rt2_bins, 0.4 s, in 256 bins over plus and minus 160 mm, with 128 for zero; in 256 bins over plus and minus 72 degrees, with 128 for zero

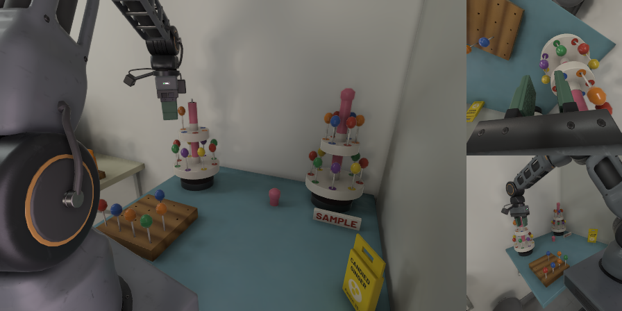R 485 256 252, -1 -1 -100, 70 71 -2, 31. Base. Camera 20 -264 385, 78 52 -36, 55 -84 -1

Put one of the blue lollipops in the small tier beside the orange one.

0 65 94 78 129 127 128 170 128 128 128
